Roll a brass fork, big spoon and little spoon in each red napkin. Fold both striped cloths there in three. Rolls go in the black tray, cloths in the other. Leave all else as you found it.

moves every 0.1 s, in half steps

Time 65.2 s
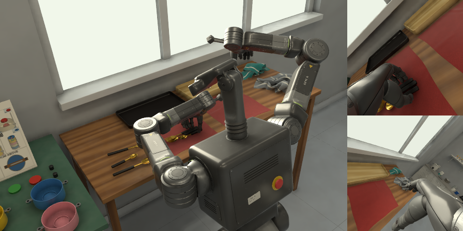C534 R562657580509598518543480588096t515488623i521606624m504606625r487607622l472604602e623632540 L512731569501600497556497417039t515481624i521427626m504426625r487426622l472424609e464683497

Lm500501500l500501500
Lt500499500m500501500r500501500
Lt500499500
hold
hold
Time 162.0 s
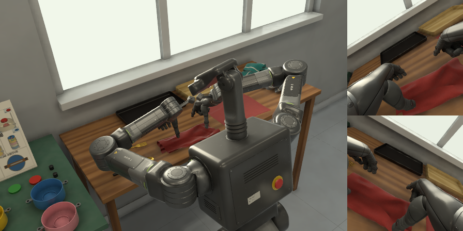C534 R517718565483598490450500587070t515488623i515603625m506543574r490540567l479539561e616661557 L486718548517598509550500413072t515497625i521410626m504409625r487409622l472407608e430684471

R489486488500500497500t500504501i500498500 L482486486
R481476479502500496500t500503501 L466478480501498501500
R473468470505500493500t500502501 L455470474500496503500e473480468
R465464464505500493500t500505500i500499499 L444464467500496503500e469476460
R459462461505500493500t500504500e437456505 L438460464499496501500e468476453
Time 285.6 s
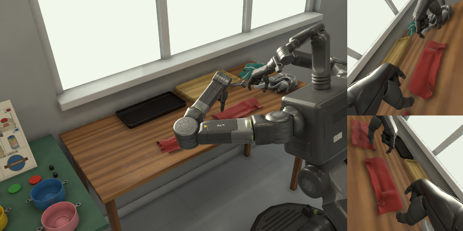C534 R595713622496600503406495533036t515511624i515582625m506543574r490540566l479539560e692693631 L545714588499600505496505400037t514489624i515418625m506456574r490460566l479461559e502686498

R495508512497534500500t500498500i500502500 L491508511499468499500t501502500i500498500
R494512511499532499500t500498500i500502500 L490510509499466499500i500498500e503498521
R494514511499532499500t500498500i500502500 L492512510497466500500t500503500i500498500e503498524
R492516510499532499500t500498500i500502500 L492514510497466500500t500502500i500498500e504502526
R494516511500534497500t500498500i500502500 L492516510499468501500t500503500i500497500e506506527
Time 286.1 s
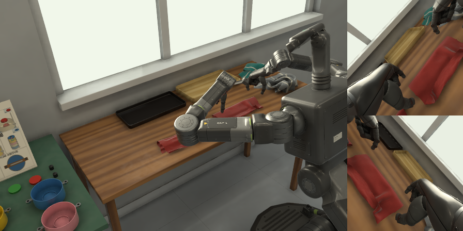C534 R593717625497600502419497559041t515508624i515585625m506543574r490540566l479539560e687694631 L543717591499600503525503403041t515492624i515415625m506456574r490460566l479461559e503686503

R494518508500534497500t500498500i500502500 L492518510499468501500i500498500
R495516510499532499500t500498500 L492518510497468500500t500502500i500498500
R494514508499530499500t500498500i500502500 L494516508499470499500
R495514507499528499500t500498500e474500502 L495514507499472499500t500501500i500499500
R496510504500522497500 L496510504499478501500i500499500
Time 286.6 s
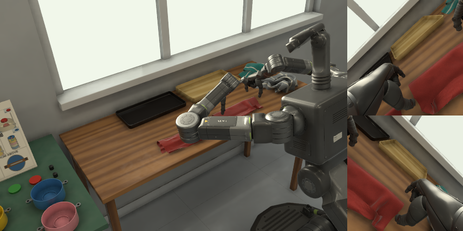C534 R591721628499600501438499578045t515506624i515588625m506543574r490540566l479539560e680696632 L541721594499600501550502413045t515494625i515412625m506456574r490460566l479461559e505688510

R498506504501516499500 L498506504499484501500
hold
hold
R501498499500500500500 L501498499500500500500
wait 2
R500502497 L500502497
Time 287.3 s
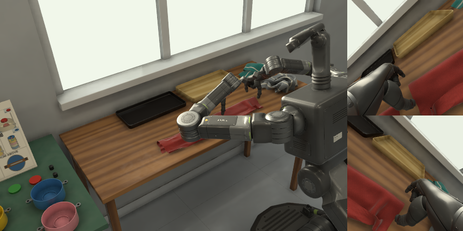C534 R591722629500600501444499583045t515505624i515588625m506543574r490540566l479539560e678696632 L540723594499600501556501417046t515495625i515412625m506456574r490460566l479461559e506689512

R500506497 L500506497i500501500
R500512497 L503512497i500501500
R502516496t500501500 L503516497
R502522496 L503520497
R500522494499500501500i500499500 L503520497
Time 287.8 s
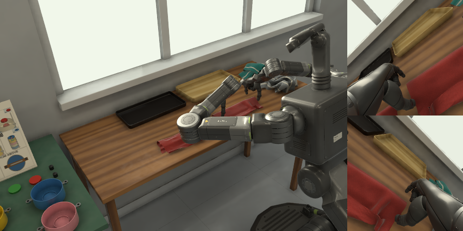C534 R591726628500600501444499583045t515506624i515588625m506543574r490540566l479539560e678698631 L541726594499600501556501417045t515495625i515412625m506456574r490460566l479461559e506691512

R500520494 L503520497t500499500
R500518494 L503518497
R502514496 L503514497
R500510497 L501510499
R501504499
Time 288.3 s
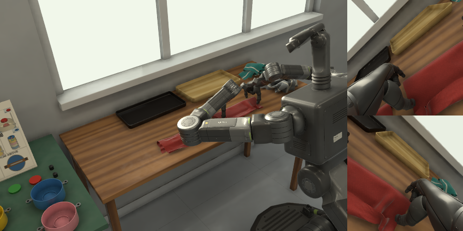C534 R591731627499600500444499583044t515506624i515588625m506543574r490540566l479539560e679700630 L541731594499600501556501417045t515494625i515412625m506456574r490460566l479461559e506693511

hold
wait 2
L501498499
R501500499 L501500499
hold
R501502499 L501500499
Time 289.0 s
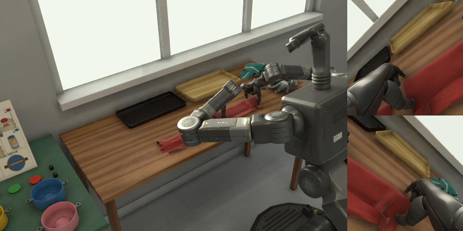C534 R591731627499600500444499583044t515506624i515588625m506543574r490540566l479539560e679701630 L541731594499600501556501417045t515494625i515412625m506456574r490460566l479461559e506694511

L501500499
L501502499
R501500499
L501502499
R500502497
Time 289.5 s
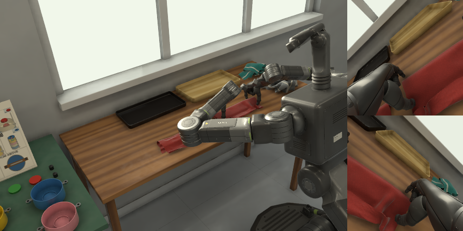C534 R591732627499600500444499583044t515506624i515588625m506543574r490540566l479539560e679701630 L541732594499600501556501417044t515494624i515412625m506456574r490460566l479461559e506694511

hold
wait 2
R501500499t500503500i500496500 Lt500499500i500502500
Rt500508500i500492500m500500498r500500498l500500498 L500500497501500499500t500495500i500506500m500500498r500500499l500500499
Rt500503500i500497500m501500500r500500499l500501500 Lt500499500i500501500m500500499r501500500l500500501
R500498500t501500500i500502500r500500501l500500501 Lt500494500i500505500r500500499l500500499
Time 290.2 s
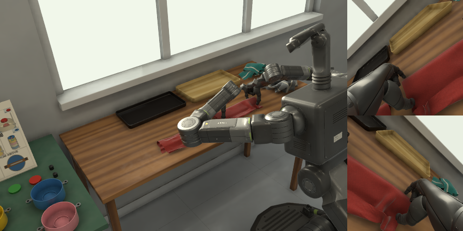C534 R591732627499600500444500583038t514509624i515582625m506543573r490540565l479539559e679701630 L541732594500600501556501417041t515492624i515416625m506456573r490460566l479461559e506694511

Rt501501500i500502500m500500501r500500501l500500501 Lt500499500i500499500m500500501r500500501l500500501
Lt500497500i500503500r499500500l501500500
R501500499i500498500 L500498500t501492500i501508500m500500498r500500498l500500498
Rt500507500i500493500m500500499r500500498l500500499 Lt500501500i500501500m500500501r500499500l501500500
Rt500502500i500498500m500501500r500500499l501500500 L501500499t500495500i500504500m500501500
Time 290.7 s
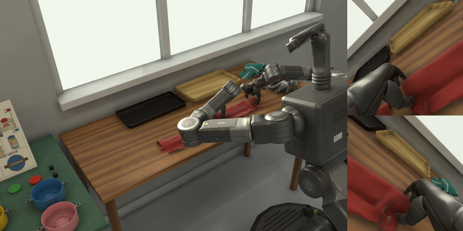C534 R591732627499600500444499583039t515509624i515583625m506543574r490540566l479539560e679701630 L541732594500600501556501417034t515488624i515421626m506456573r490460565l479461558e506694511

Rt500507500i500494500m500500499l500500499 L501500499t500492499i500507499m500500498r500499498l500500498
Rt500500501i500503500m500500501r500500501l500500501 Lt500493499i500507499m500500497r500500497
Lt500495500m500500497
R501498499t500501500i500502500 Li500499500
R501500499 Lt500501501i500496501m500500501r500500501l501500501
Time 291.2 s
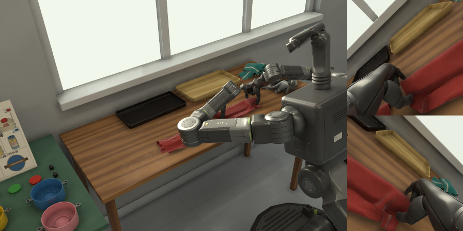C534 R591732627499600500444500583035t515512625i515582625m506543574r490540566l479539560e679701630 L541732594500600501556501417026t515483624i515427625m506457570r490459563l479461556e506694511

Lt500504501i500493501m500500503r500500502l500500502
Lt500504500i500494500m500500504
Lt500505500i500496500r500500502l500500502
R501498499
Lt500503500
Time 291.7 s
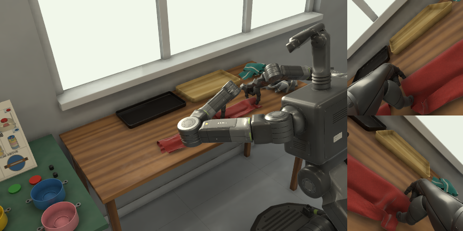C534 R591732627499600500444500583034t515513624i515581625m506543574r490540566l478539560e679701630 L541732594500600501556501417033t515486624i515419625m506457574r490459566l479461559e506694511

Rt500502500 Lt500503500
Rt500503500i500498500l500500499 Lt500497500i500503500
R500500500t500507500i500493500m500500498r500500498l500500498 Lt501491499i501507499m500500498r500500499l500500499
Rt500502500i500498500m500501500r500501500l501500500 Lt501487499i501510499m500500497r500500497l501500497
Rm500500501r500500501 Li501508499m500500497
Rt500501500i500498500m500500501r500500501 Lt500493500i500506500m500500497r500500497l501499497
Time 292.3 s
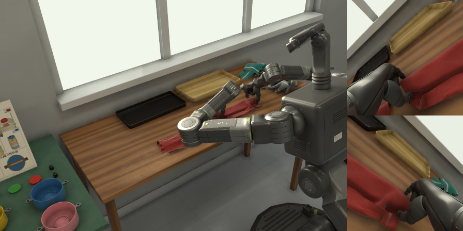C534 R591732627499600500444499583030t515516624i515578625m506544574r490540566l479539560e679701630 L541732594500600501556501417017t516475623i516429624m506457571r490459563l479461557e506694511

Rt501506499i501492499m500500499r500500499l500500499 Lm500500497r500500497l500500498
R501498499t501511499i501488499m500500497r500500497l500500497 Lt500499500i500501500m500500497l500500498
Rt501509499i501492499m500500497 Lt500499500m500500497r500499498l500499498
R501500499t500507499i500495499m500500497r500500497l501500497 Lt499500500i500499500m500500499l500499499
Rt500503500i500498500m500500497r500500497 L501500499t500503501i499497501m500500502r500500502l500500502
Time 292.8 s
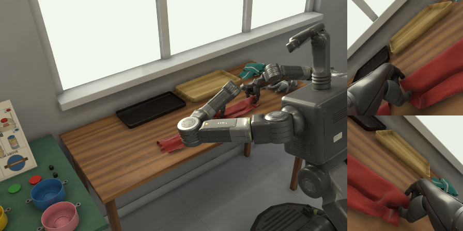C534 R591732627499600500444499583014t516526623i516566624m506544570r490540563l479539556e679701630 L541732594500600501556501417015t515474624i516431625m506457568r490459560l479460554e506694511

Rt499500500i499500500m500500497r500500497l500500498 Lt500506501i499495501m500500506r500501505l500501504
Ri499501501m500500497r500501498l500501498 Lt500507501i499495501m500500506
Rt499499501m500500499l500501499 Lt500508500m500500502r500501503l500500503
Rm500500501r500501501l500500501 Lt500508500m500499502r500500502l500500502
Rm500500502
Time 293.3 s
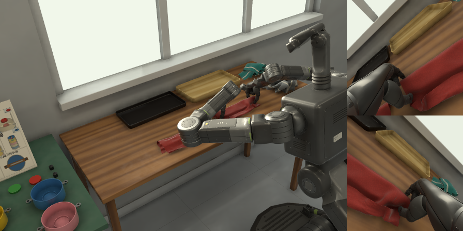C534 R591732627499600500444499583014t515526624i515568625m506544568r490541561l479540555e679701630 L541732594500600501556501417026t515482624i515425626m506457574r491460566l478461559e506694511

Ri500499500m500500503r500500502l500500502 Lt500504500
Rr500500502 Lt500501500i500502499
Rt500497500i500502500m500500502l500500502 Li500503499
Rt500495500i500505500m500500502r500500502 Lt500494500i500507499m500500499r499500499
Rt500494500i500506500m500500502r500500502l500500502 Lt501489499i501510499m500500497r500500497l501500497
Rm500500502
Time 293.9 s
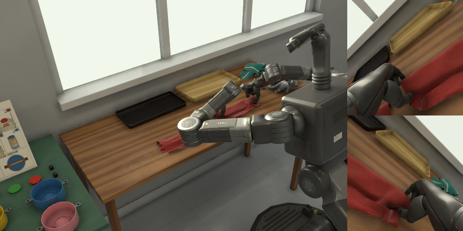C534 R591732627499600500444499583020t515522624i515572625m506543572r490541564l478540558e679701630 L541732594500600501556501417017t515477624i516433625m506456572r490460564l479461558e506694511

Rt500495501m500500502r500500502 Lt501492499i501506499m500500497r500500497
Rt500502500i500497500l501499501 L500498500i500504500m500500497r500500497l500500498
Rt500507499i500492499m500500499r500500499l501500499 Lt500499500i500501500m500500497l500500498
Rt501511498i501490498m500500497r500500497l501500497 L501498499m500500497r500500497l500500498
Ri501492498 L501500499t499501501i499499500r500499499l500499499
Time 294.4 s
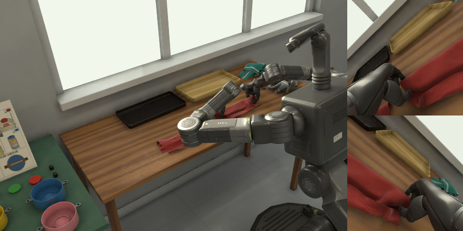C534 R591732627499600500444499583010t516529623i516565624m506543571r491541564l479540557e679701630 L541732594500600501556501417010t516472623i516437624m506456568r490460560l479460554e506694511

Rt500505500i500497500m500500497r499500497l500500498 Lm499500500l500499500
Rt499500501i499501501m500500497r499500497l500500498 L500502497i499499501m500500502r499499502l500500501
Rt499498501m500500497l500500498 L500502497m500500503l500501502
Rm500501498r500501498l500501498 Lr500500502
Rr500501499l500501500 Lm500500502r500500502l500500502
Rt500496501i500502501m500500502r500500502l500500502 Lt500503500i500498500m500500502r500500502
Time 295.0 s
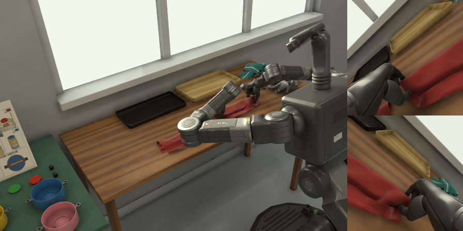C534 R591732627499600500444499583009t516530623i515565625m507544567r490541560l478541554e679701630 L541732594500600501556501417011t516472624i515436625m506456571r490459563l478460557e506694511

Rt500494501i500504501m500498504l500500503 L500500497t500504500i500495500m500500502r500500502l500500502
R500500497t500493501m500499504l500500503 Li500494500m500500502r500500502
Rt499494501m500499503r500500502l500500502 Lt499504501i499494500m500500502r500500502
Rt499494501i499502500m500500502r500500502 Lt499503501m500500502l501500501
R501500499m500500502r500500502l500500501 L501500499t499503501
Rt500495501r500500502 Lt499503501i500500501
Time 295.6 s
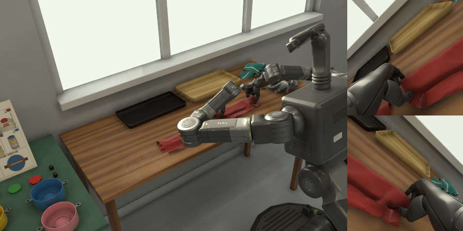C534 R591732627499600500444499583017t515524624i515570626m507542573r490541564l478540558e679701630 L541732594500600501556501417017t515475624i515429625m506456574r490459566l479461559e506694511

Rm500501501r500500502l501499501 Lt499503501i500501500
Rm500501501
Rt500497500 Lt499504501
Rt500499500i501498500 Lt500501500i500501500
Rt500504499i501495499 Lt500497500i500502500
Rt500509498i501491498m500500498r500500498l500500499 L501500499t501492498i501507499m500500498r500500498l500500499
R501500499t501512498i501490498m500500497r500500497l501500497 Lt501489497i501510498m500500497r500500497l500500497
Rm500500497 Lt501490498i501509498m500500497
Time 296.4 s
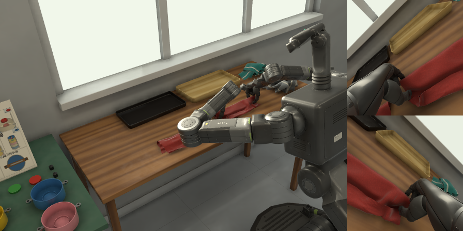C534 R591732627499600500444499583008t515530623i516563624m507543572r490540564l479539558e679701630 L541732594500600501556501417008t516469623i516436624m507457572r490459564l479461558e506694511

Rm500500497r500500497 Lt500494499m500500497r500500497
Rt500504499i500497499m500500497r500500497l500500498 Lt500496500m500500497r500500497l501499498
Rt500501500i500499500m500500497l500500498 L500498497t500498500i500501500m500500497l501499498
Rt500499501i500501501m500500497r500500497l500500498 L500500497t500501501i500499501m500500497r500500497l501499498
Rt499497501i499502501r500501498l500501498 L501502499m500500497l500500498
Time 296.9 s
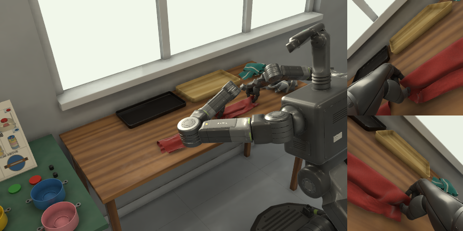C534 R591732627499600500444499583002t516534623i516560624m507543567r490540560l479540554e679701630 L541732594500600501556501417000t516463623i516440624m507456567r490459560l479459554e506694510

R501500499i499502501m500501499l500501499 Lt499502501i499498501r500499498l500500499
Rm500501501r500501501l500500501 L501502499t499503501m500500501r500499500l500500501
Rt500499501m499500503r500500502l500500502 Lm500500503r500500502
R501502499t500498501i500501500r500500503l500499503 Lm500500504r500500503l500501503
Lm500500502l500500502
R501500499m500500502r500500502 L501500499t500503501i500499501m500500502r500500502l500500502
Rt500497501i500501501m500500505r500499504l501500503 Lt500504501m499500502r500500502l500500502
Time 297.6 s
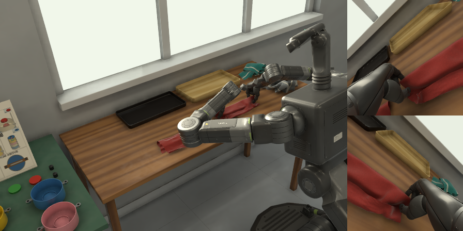C534 R591732627499600500444499583004t515534623i516562625m506543569r490541562l478539556e679701630 L541732594500600501556501417001t515464623i516439625m507457569r490459562l478460556e506694511

Rt500500501i500499500 Lt500505501i500498501m499500505r500501503
Rt500505499i501494498m500500501r500500501l501500501 Lm500501503r500501503l500500502
Rt500507498i501492497m500500497r500500497l500500497 Lt499504501m500500502r500500502
R500498500t500505499i500495499l500500497 Lt500502501i499500500m500499501l501501502
Rt500505498i500495499m500500497r500500497 L501500499t500498500i500502500l501501501
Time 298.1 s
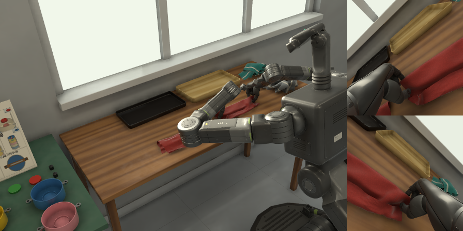C534 R591732627499600500444499583000t515537623i516558623m506543571r490540563l479539557e679701630 L541732594500600501556501417005t515467624i516438625m506457573r490460565l478460559e506694511

R500498497m500500497r500500497l501501498 Lt501494498i501507498m500499498r500500498l501500499
Rt501504499i501496499m500500497l501501498 L500500497t501491497i502510497m500500497r500500497l501500497
Rm500500497r500500497l500501498 Lt501493498i501507498m500500497
R501500499m500500497r500500497l500500498 Lt500495499m500500497r500500497l500500497
Rt500503500i500498500m500500497l500500498 Li500504499m500500497r500500497
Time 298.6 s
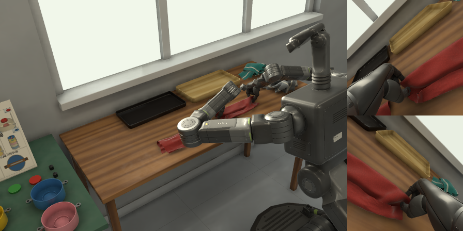C534 R591732627499600500444499583000t516539623i517556624m506543566r491540559l479540553e679701630 L541732594500600501556501417000t516462623i516444624m506456570r491459562l479461556e506694510

Rt500501500i499500500m500501498r499501498l500501498 Lt500497499i500503499m500500497l500500498
Rt500499500i500501500r499502500l500501499 L500500500t500499500i500501500m500500497r499500497l500499498
Rt500499500i500501500m500501501l500500501 Lt500500501i500500501m500500497r499499498
Rt500498501i500501501m500500503r500501503l500499503 L501502499t500501500i500499500m500500499
Ri499501501m500499504r500500503 L501502499i500499500m500500501r500499501l500500501
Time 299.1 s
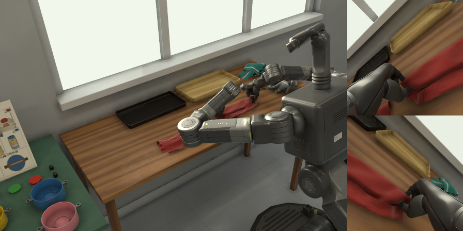C534 R591732627499600500444499583000t516539623i516557624m506544565r490542558l478541552e679701630 L541732594500600501556501417000t516463623i516444625m506456566r490459559l479460554e506694510

R500500500t499498501i499501501m500499504r500499503l501499503 Lt499500500m500500502r500500502
Rm500500503r500499503 L501500499m500500503r500500503l501501502
Rt500498501i500501500m500500502r500500502 Lm500500503l501501502
Rm500500502r500500502l500500502 Lt500496499i500504499
R501500499t500498501i500501501m500500505r500499504l500499504 Lt500493498i501508498m500500498r500499498l500499499
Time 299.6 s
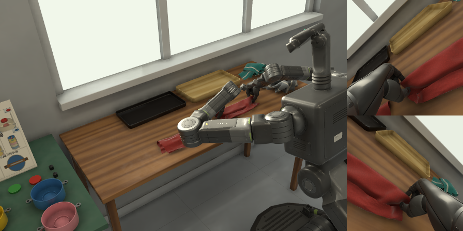C534 R591732627499600500444499583000t515538624i516558625m507543571r490541563l479539557e679701630 L541732594500600501556501417000t515462623i516443624m506456570r490459562l479460556e506695511

Rt500501500i500498500m500500504r500499503l500500503 Ll500500498
Rt500505498i501493498m500501500r500500499l501500500 Lm500500497r500500497l500499498
R501500499t500507498i501491497m500500497r500500497l501500497 Lm500500497r500499497l500499498
Ri501494498l501500497 Lt500493498m500500497l500499498
R501498499t500507498i501493498m500500497r500500497l501500497 Lm500500497r500499498l500499498
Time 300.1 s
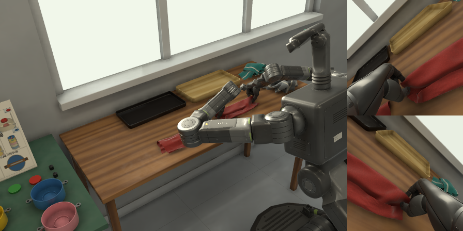C534 R591732627499600500444499583000t515539623i516556625m507544571r490540563l479539557e679701630 L541732594500600501556501417000t515462623i516444625m507456566r490458558l478459553e506695511

Rm500500497r500500497 L501498499i501507498m500500497r500499498l500499498
Rm500500497l500500498 L501500499m500499498
Ri501492497m500500497r500500497l500500498
Rm500500497l500500498 Lt500492498
Rt500508497m500500497r500501497l500501498 Li501507497
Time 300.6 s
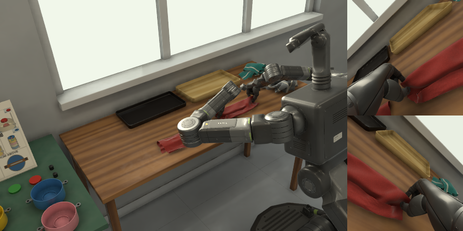C534 R591732627499600500444499583000t515540623i516555625m507544566r490540558l479539553e679701630 L541732594500600501556501417000t515461624i516445625m507455563r490457556l478458551e506694511

Rm500500497 Li501508497
Rl500501499
Rm500501498r499501499l500501499 Lt501492497
Rt501510497i502491497 Lt501490497i502510497
R501496499i502490496r500502499l500501499 L501498499t501489496i502511496
R501494499 L501496499
R501490499 L501492499
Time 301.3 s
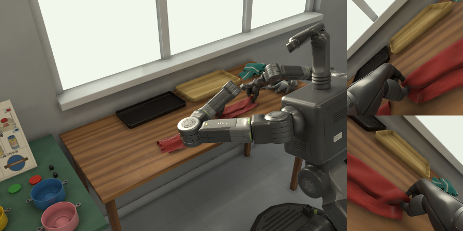C534 R591732627499600500444499583000t516540624i517556625m507545563r490542556l478542551e679701630 L541732594500600501556501417000t515461624i516445625m507455563r490457556l478458551e506694511

R500488497 L501488499
R500486497 L501484499
R500486497 L501484499
R500484500 L501484499
R500484500 L503484500
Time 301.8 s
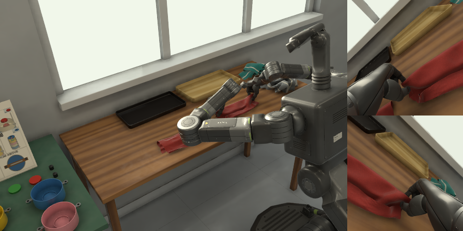C534 R591729627499600500444499583000t516540624i517556625m507545563r490543556l478542551e678700631 L541729594500600501556501417000t515461624i516445625m507455563r490457556l478458551e506693511

R501484499 L501484501
R500486497 L500486500
R500486497 L501486499
R501488499 L501488499
R501490499 L501490499
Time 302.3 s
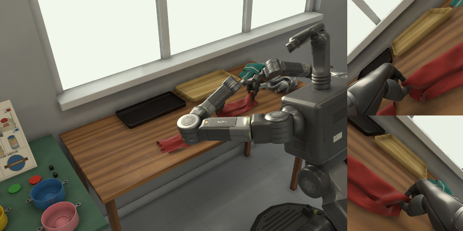C534 R591726627499600500444499583000t516540624i517556625m507545563r490543556l478542551e678699631 L541726594500600501556501417000t515461624i516445625m507455563r490457556l478458551e506692512

R501492499 L501492499
hold
hold
hold
hold
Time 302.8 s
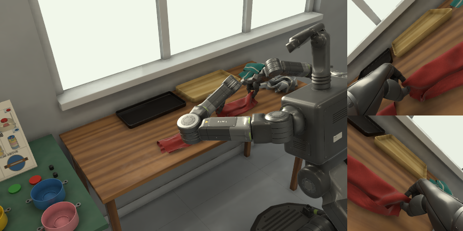C534 R591725627499600500444499583000t516540624i517556625m507545563r490543556l478542551e677698631 L541725594500600501556501417000t515461624i516445625m507455563r490457556l478458551e506692512

hold
hold
hold
hold
hold
